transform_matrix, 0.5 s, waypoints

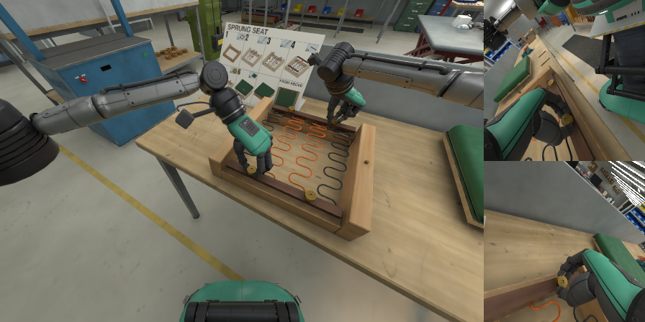R 644 -319 82, 1 -3 -100, 31 -95 3, 16, tips 13 30 124, 24 61 125, 6 63 124, -10 42 56, -22 42 51. L 430 -24 82, -3 -3 -100, 57 82 -4, 17, tips 16 -32 124, 24 -64 125, 6 -63 125, -10 -42 56, -22 -41 51. Base. Head 0 38. Camera 176 0 415, 64 0 -77, 0 -100 0
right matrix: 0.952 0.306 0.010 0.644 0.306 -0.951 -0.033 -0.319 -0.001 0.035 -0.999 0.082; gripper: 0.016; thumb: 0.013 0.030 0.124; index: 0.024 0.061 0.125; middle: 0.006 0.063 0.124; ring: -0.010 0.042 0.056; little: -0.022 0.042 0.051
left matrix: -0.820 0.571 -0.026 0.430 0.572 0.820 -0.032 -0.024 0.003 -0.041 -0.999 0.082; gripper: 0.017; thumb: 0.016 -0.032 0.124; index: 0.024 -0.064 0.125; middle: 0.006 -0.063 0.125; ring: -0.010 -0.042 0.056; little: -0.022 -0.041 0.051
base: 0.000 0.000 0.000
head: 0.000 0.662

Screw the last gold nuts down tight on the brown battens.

right matrix: 0.970 0.242 0.004 0.644 0.242 -0.970 -0.035 -0.319 -0.004 0.035 -0.999 0.082; gripper: 0.002; thumb: 0.018 0.044 0.120; index: 0.023 0.055 0.123; middle: 0.006 0.058 0.122
left matrix: -0.784 0.620 -0.028 0.430 0.621 0.783 -0.030 -0.024 0.003 -0.041 -0.999 0.082; gripper: 0.002; thumb: 0.015 -0.039 0.122; index: 0.023 -0.059 0.124; middle: 0.006 -0.059 0.124; ring: -0.010 -0.042 0.057; little: -0.021 -0.041 0.051
base: 0.000 0.000 0.001
